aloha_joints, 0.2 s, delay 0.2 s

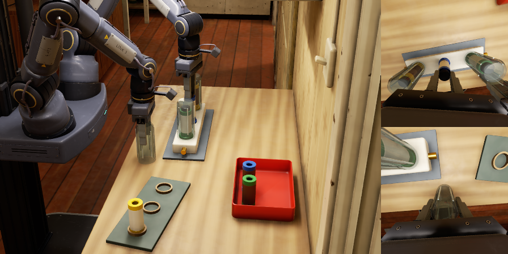R joints 10 28 24 122 -45 46 -132, 369 -164 83, 0 0 -100, 0 -100 0, 54. L joints -28 42 -2 87 -19 61 22, 481 22 151, 1 0 -100, -26 -97 0, 26. Torso joints 482. Base. Camera 700 -1549 839, -12 88 -46, 99 13 -1
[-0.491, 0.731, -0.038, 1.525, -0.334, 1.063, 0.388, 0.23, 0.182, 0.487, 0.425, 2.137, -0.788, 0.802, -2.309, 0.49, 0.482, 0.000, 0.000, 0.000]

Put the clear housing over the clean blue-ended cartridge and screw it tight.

[-0.491, 0.731, -0.037, 1.522, -0.333, 1.068, 0.387, 0.42, 0.183, 0.488, 0.425, 2.136, -0.787, 0.803, -2.309, 0.41, 0.482, 0.000, 0.000, 0.000]
